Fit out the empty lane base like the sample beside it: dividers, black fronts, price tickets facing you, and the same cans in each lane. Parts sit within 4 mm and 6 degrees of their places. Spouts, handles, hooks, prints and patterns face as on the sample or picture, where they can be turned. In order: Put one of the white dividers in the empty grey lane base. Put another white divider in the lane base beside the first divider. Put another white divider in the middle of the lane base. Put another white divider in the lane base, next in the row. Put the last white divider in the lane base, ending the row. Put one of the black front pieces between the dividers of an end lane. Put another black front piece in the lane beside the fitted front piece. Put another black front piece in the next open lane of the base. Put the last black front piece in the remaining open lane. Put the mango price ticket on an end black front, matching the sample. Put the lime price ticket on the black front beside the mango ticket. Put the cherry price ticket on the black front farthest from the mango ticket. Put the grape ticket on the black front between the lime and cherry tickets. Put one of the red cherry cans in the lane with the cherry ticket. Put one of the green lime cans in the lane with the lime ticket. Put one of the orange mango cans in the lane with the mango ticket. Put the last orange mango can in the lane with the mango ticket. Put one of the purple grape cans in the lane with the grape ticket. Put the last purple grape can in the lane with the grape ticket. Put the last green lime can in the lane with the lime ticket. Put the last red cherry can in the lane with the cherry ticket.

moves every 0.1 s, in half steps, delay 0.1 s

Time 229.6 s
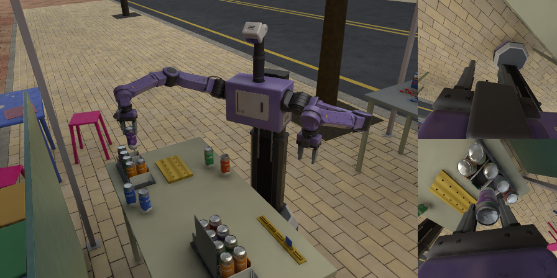C530 R386702631500600500401500511049e437650698 L597710561500600500421500561053e666684599

R499498503500522500500
R498498505500544500500
R498498510500566500500
R496498515500586500500
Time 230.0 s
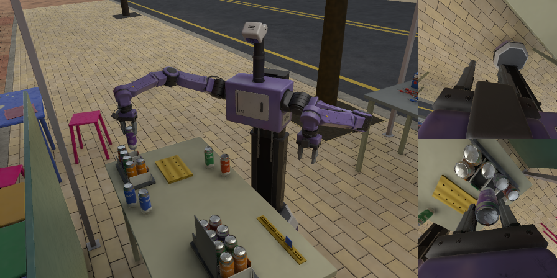C530 R386702632500600500404500526049e437651699 L597710561500600500421500561053e666684599

R494498516500598500500
R492498517500602500500
R491498515500604500500
R493498514500600500500
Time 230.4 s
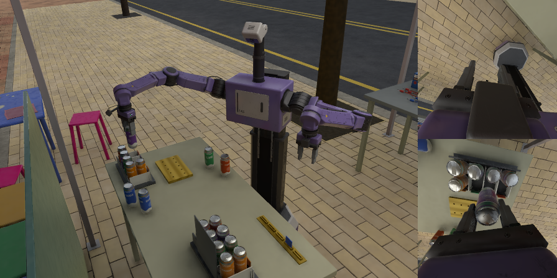C530 R385702634500600500432500574049e436651701 L597710561500600500421500561053e666684599

R495498513501594502500
R496500511501578502500
R497504508500558500500
R500508504500534500500
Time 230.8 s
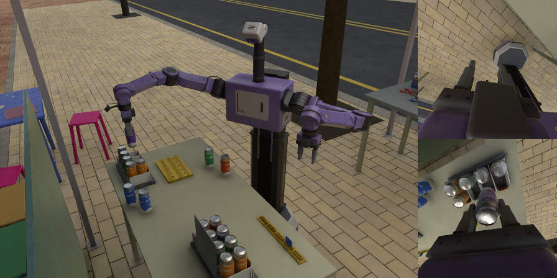C530 R384702636499600500474500597049e436651702 L597710561500600500421500561053e666684599

R501510502
R501508502
hold
hold
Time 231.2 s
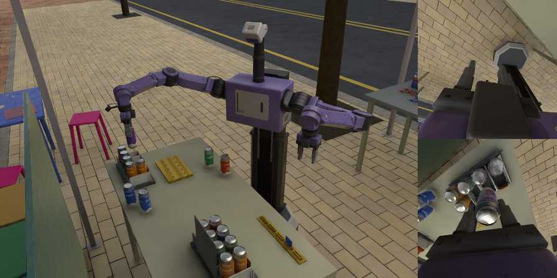C530 R384704637499600500489500599049e436652703 L597710561500600500421500561053e666684599

hold
R501504502
R501512502500502500500
R501532502
R500554500
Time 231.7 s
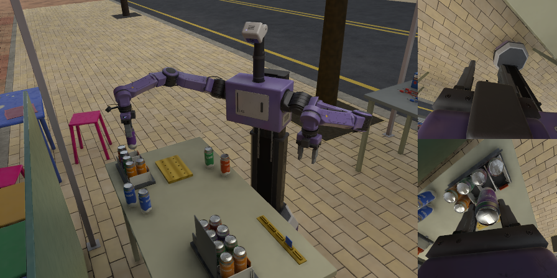C530 R384705637499600500489500599049e435653703 L597710561500600500421500561053e666684599

R500576500
R500590500
R501598502
R503598501
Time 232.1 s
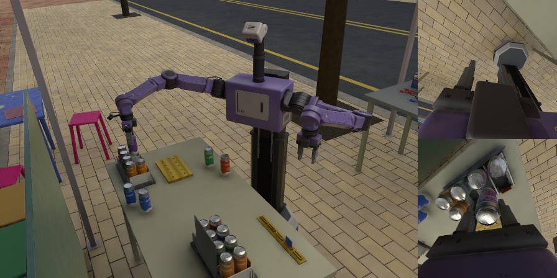C530 R384716637499600500489500599049e434657704 L597710561500600500421500561053e666684599

R502590499
R502580499
R500562500
R501542502
